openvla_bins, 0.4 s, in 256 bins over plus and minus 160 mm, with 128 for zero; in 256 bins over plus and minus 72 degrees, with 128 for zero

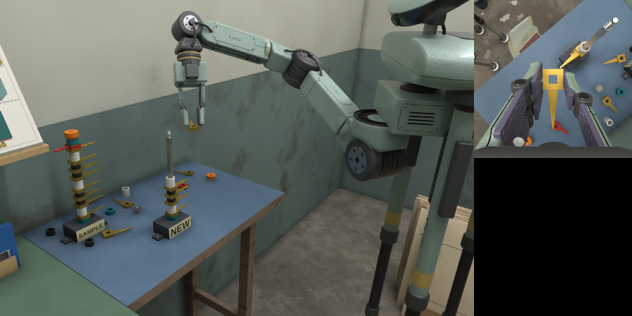R -116 -104 1069, 7 100 -4, -97 6 -23, 25. Base. Camera 608, 3 -92 -39

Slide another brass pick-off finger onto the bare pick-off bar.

103 121 75 126 183 151 34 128 128 128
